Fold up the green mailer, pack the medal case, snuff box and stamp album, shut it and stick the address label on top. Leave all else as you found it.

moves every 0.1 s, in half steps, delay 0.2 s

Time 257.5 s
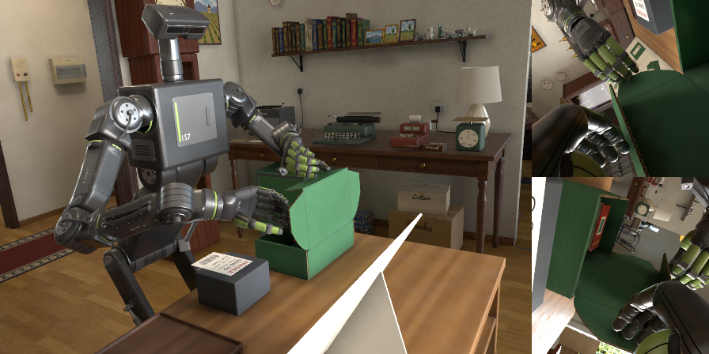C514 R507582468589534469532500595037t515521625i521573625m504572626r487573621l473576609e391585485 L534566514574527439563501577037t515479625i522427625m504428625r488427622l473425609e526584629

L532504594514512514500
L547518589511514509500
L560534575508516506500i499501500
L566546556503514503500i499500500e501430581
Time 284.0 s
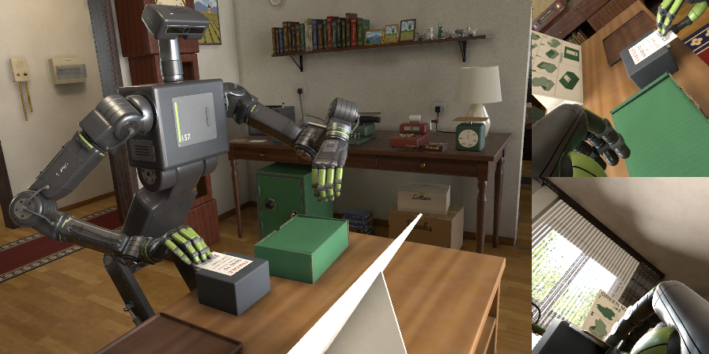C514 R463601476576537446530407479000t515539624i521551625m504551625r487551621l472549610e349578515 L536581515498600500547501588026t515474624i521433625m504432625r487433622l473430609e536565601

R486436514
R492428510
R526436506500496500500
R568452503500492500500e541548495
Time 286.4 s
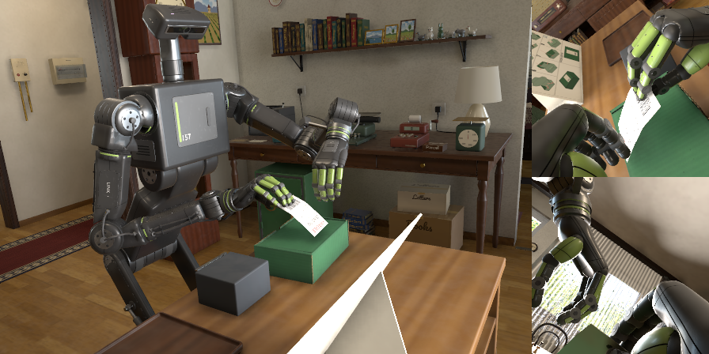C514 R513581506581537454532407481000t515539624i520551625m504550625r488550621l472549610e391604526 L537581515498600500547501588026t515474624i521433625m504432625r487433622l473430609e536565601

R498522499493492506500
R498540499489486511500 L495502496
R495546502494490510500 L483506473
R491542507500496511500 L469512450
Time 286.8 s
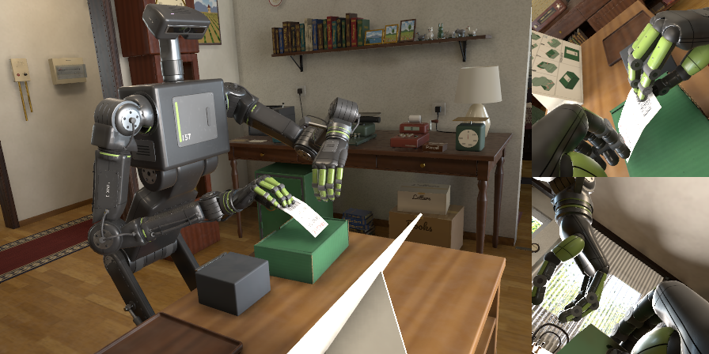C514 R513583506581538456534407484000t515539624i520551625m504550625r488550621l472549610e390603524 L537581515498600499547501588026t515474624i521433625m504432625r487433622l473430609e536565601

R486540507505500513500 L456528440
R486538507509500515500 L449546440500498500500
R489534506510500517500 L453560457
R493526506510500517500 L465564479
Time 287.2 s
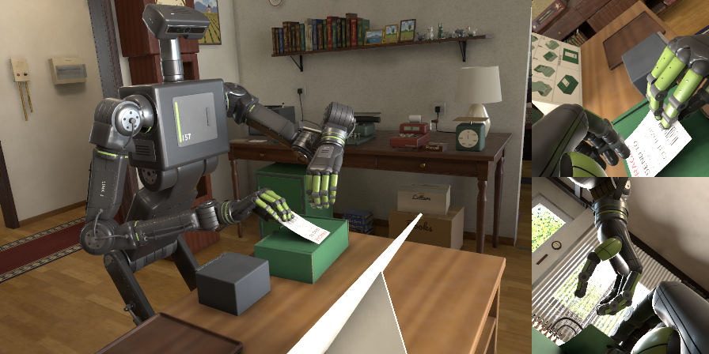C514 R511592506579545459543411487000t515539624i520551625m504550625r488550621l472549610e386602522 L531584506498600500547501588026t515474624i521433625m504432625r487433622l473430609e533565594

R496516505506500511500 L481556494
R498506504 L494542500
L499524502
hold
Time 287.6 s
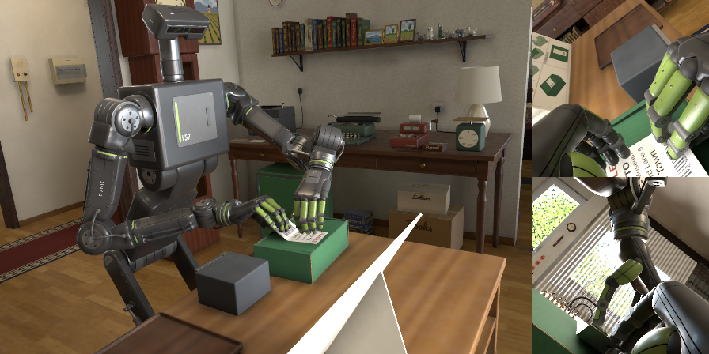C514 R510598507574556462553417481000t515539624i520551625m504550625r488550621l472549610e385602521 L523597499498600500546501589026t515474624i521433625m504432625r487433622l473430609e527571590

hold
Lt500498500i500501500
Lt500494499i500504499m500501500
Lt501491498i500505499m500502500
R498500504 Lt500502501i500498501m500500501
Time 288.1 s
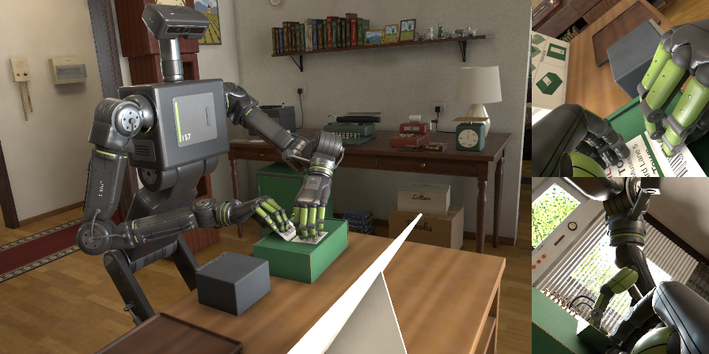C514 R510598507574556462553417481000t514539624i520551625m504550625r488550621l472549610e385602521 L523599499498600500546501589026t515474624i521433625m504433625r487433622l473430609e527572591

Li500496501
hold
hold
L499506502m500498500
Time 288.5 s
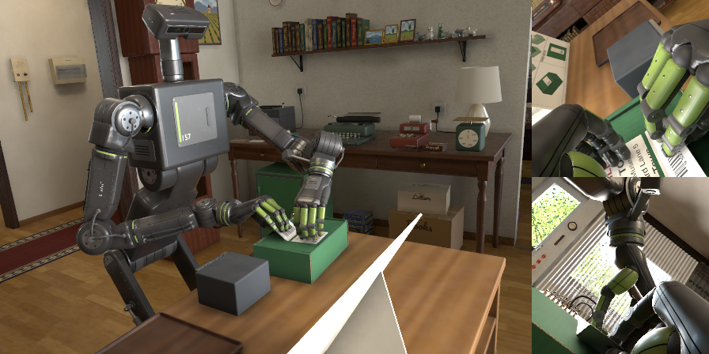C514 R510598507574556462553417481000t514539624i520551625m504550625r488550621l472549610e385602521 L523599499498600500546501589023t515471624i521434626m504434625r487433622l473430609e527572591

L499512502t499502500
L499516502
L498522504
L498528504
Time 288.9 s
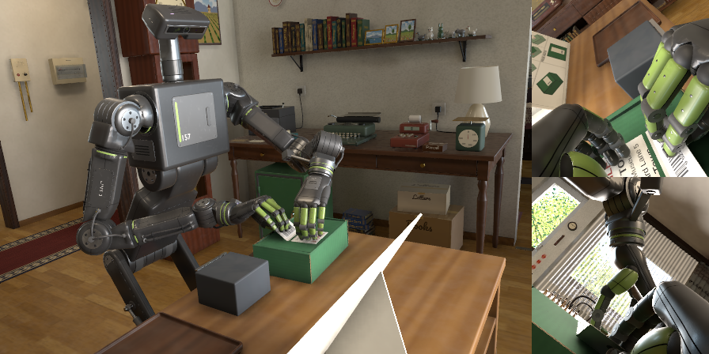C514 R510598507574556462553417481000t514539624i520551625m504550625r488550621l472549610e385602521 L523599499498600500546501589025t516473624i521433626m504433625r487433622l473430609e527572591

L500532504
L500536504
L500538504
hold
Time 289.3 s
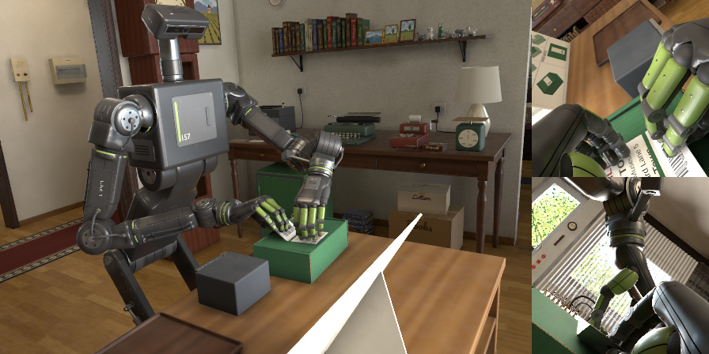C514 R509598507574556462553417481000t514539624i520551625m504550625r488550621l472549610e385602521 L523599499498600499546501589026t516474624i521433626m504433625r487433622l473430609e527572591

L500538504i501500500m501498501
hold
Lt498501502
Rt501508498i500495498m501495498 Lm500498502
R501500503t501504499i500497499m500498499 L498540504
R502496501t500501500i500501500m499500500 Lt497502501
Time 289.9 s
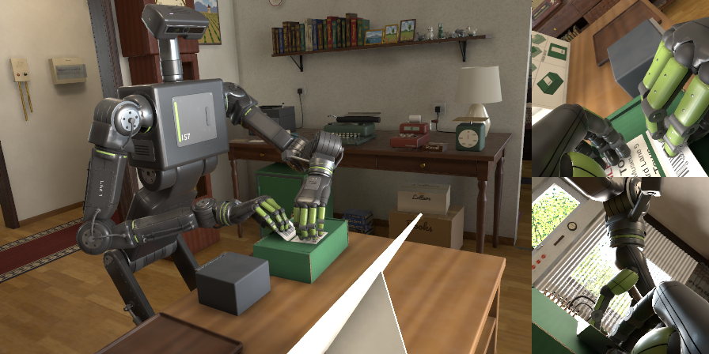C514 R509598507574556462553417481000t514539624i520551625m504550625r488550621l472549610e386602521 L523599499499600499546501589026t516474624i521433625m505433625r487433622l473430609e527572590

R502494501t500498500i500503500m500503500r500502500l500502500 L500542504i499500500
R502494501t500497499i500505500m500505500r500505500l500505500 Lm499497501
R503496499498500499500t501491499i500514501m500512500r500514501l500511500
R503496499t502491499i500511500m500512500l499515500
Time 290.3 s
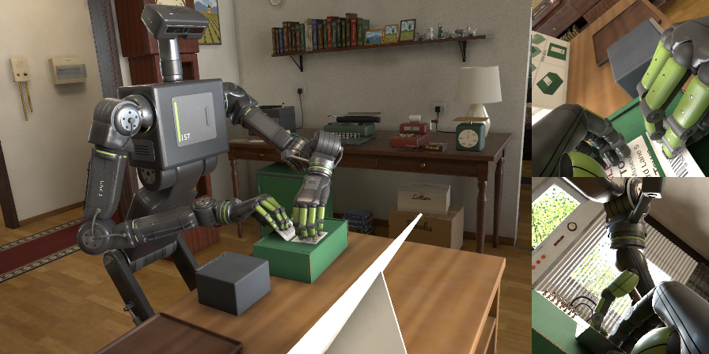C514 R510597508574556462553417481000t513536625i520551625m504550625r488550621l472550610e386602520 L523599499499600500546501589026t516474625i521433625m504433625r487433622l473430609e527571590

R500496500501500498500t502492499i500508500m500509501r500509500l500510500
R499498502501500498500r500503500l500507500
R491498505499500497500 Lm500497501
R482498512497500497500t502499500r500501500 Lt497502500
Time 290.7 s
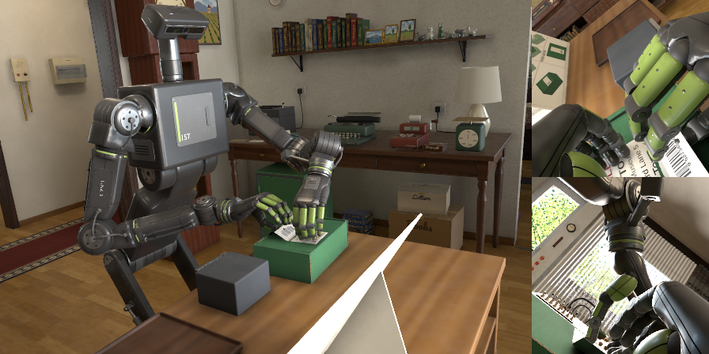C514 R510596507574555462552417481024t514525624i521564625m504563625r488564621l472564610e387602520 L523599499499600500546501589026t515474625i521433625m504433625r487433622l473430609e527571590

R473500517t501501500
R466500520499500497500
R464498519500500496500t501502500 L502540505
R463498521498498495500t501502499
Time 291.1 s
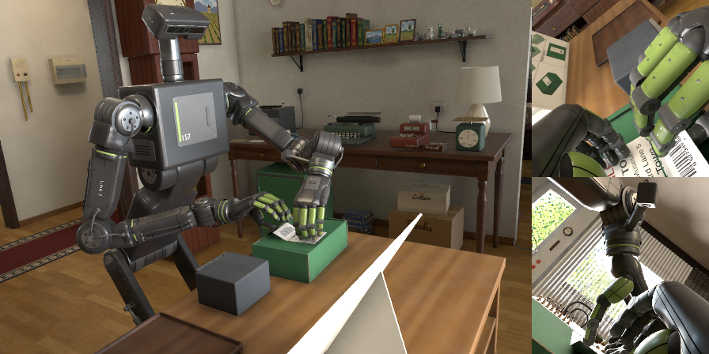C514 R508596509575552460550415483027t515523624i521565625m504564625r488565621l472567610e384602522 L523599499499600500546501589026t517474624i521433625m504433625r487433622l473430609e527571590

R461500521497500497500t501503499 Lt492503501m500496502
R453500519497500497500t501504499 Lt491504501
R460502513499500497500t499504500e457484510 Li501500500
R486506503t499503500 L508540506t489506501
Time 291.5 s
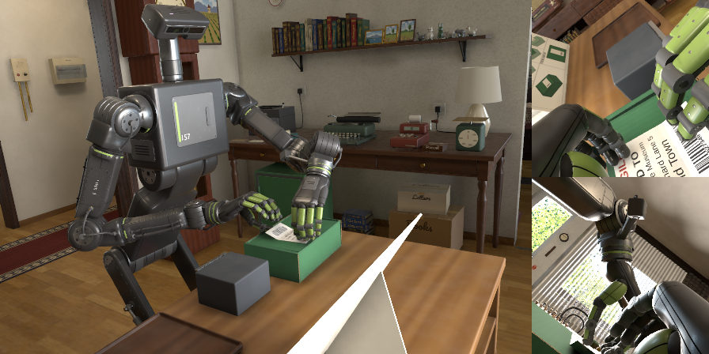C514 R502595512578548460546413485025t516524624i521565625m504564625r488566621l472567610e377600525 L522599499498600499546502589023t520471624i521433625m504433625r487433622l473430609e526572590

R502506496500500500500 Lt489507501
R506506496 L509542504t488508501
L509544504
Lt487509501i499500500m500497502
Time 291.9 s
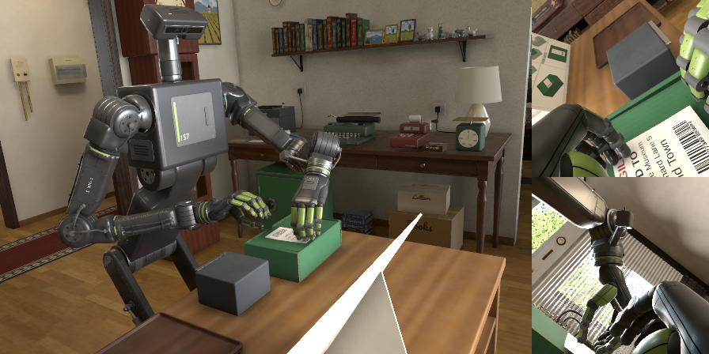C514 R495595514579547459545412485021t515528624i521565625m504564625r488566621l472567610e371598526 L522599499498600499546502589023t518471624i522433625m504432625r487433622l473430609e526572590

Lt486509501
Lt485510501
R507506494 Lt485510500
R509508493 Lt484510500
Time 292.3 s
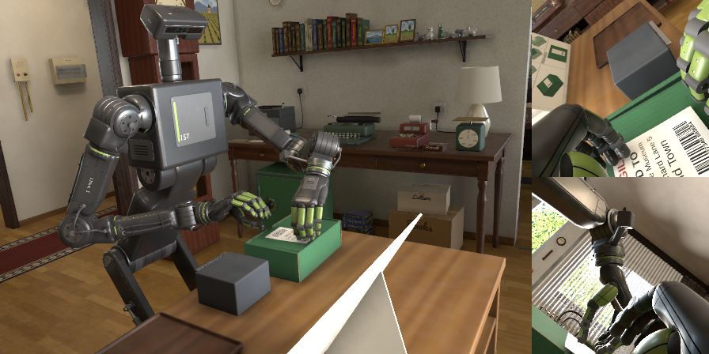C514 R496595514579547459545412485021t515528624i521565625m504564625r488566621l472567610e372598526 L522599499498600499546502589023t518471624i521433625m504433625r487433622l473430609e526572590

Lt484511500
Lt484511500
Lt483511500
hold
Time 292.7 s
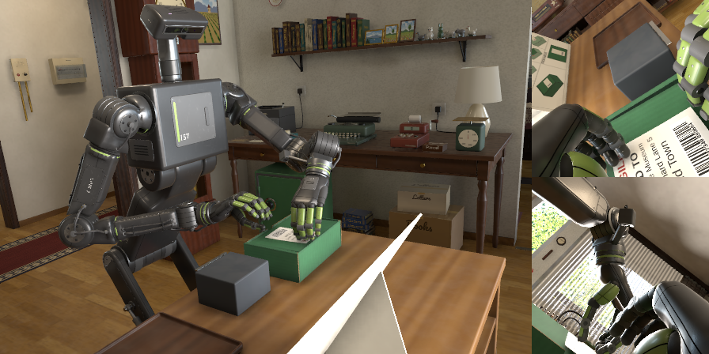C514 R496595514579547459545412486021t515528624i521565625m504564625r488566621l472567610e372598526 L522599499498600499546502589024t517472624i521433625m504433625r487433622l473430609e526572590

hold
R494506493503508497500 L512542507t483511500m501495502
R479508487509516495500 L512538507t483512500
R461512473510518498500 L512534507
R447516456507514499500 L510532506
R454520448 L508530506t488512500m500495502
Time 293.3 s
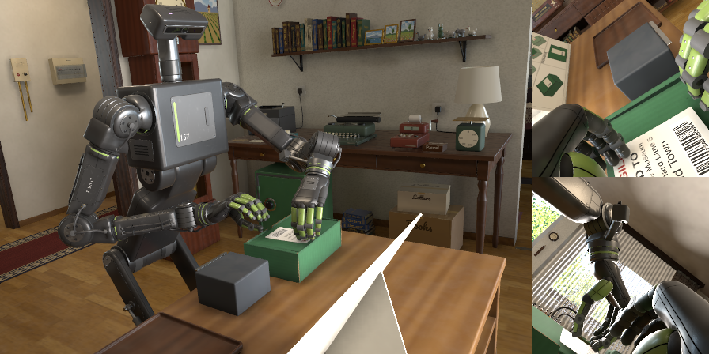C514 R494596512577546456542411480021t515528624i521565625m504564625r488566621l472567610e371598528 L522599499498600499546502589024t514472624i521433625m504433625r487433622l473430609e526572590

R471522449501502498500
R495524461500502500500 Lt492512501
R513524479 Lt494511501
R516516492 Lt495511501m499496502
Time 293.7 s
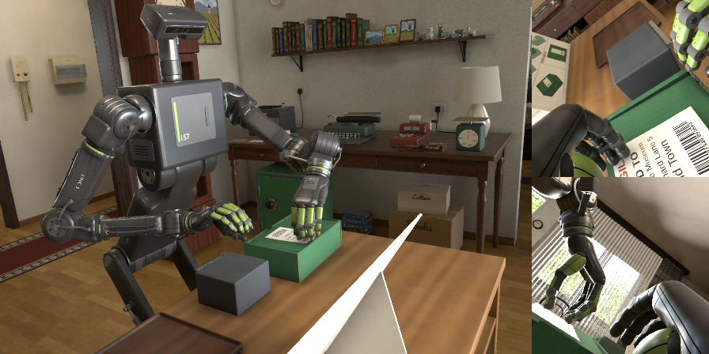C514 R484599502575547453539411475021t515528624i521565625m504564625r488566621l472567610e363592523 L522599499498600499546501589026t509474624i521433625m504432625r487433622l473430609e526572590

R510508498 Lt496510501
Lt498510501
Rt500500501 Lt500510501
Lt501509502m500497502
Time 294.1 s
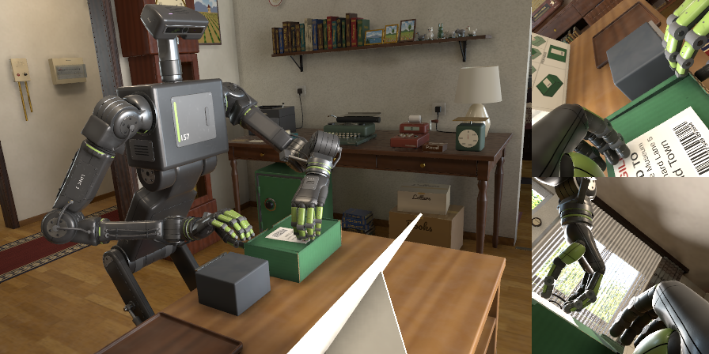C514 R485601499575547453539412475021t515529624i521565625m504564625r488566621l472567610e364593522 L522599499499600499546502589028t508475624i521433625m504432626r487433622l473430609e526572590

Lt502509502m500498502
L505530509t503509502
L493526517t504509501m499498501
L478524526t506508501
L468522530t507507501
L466520529t508504501m501499500
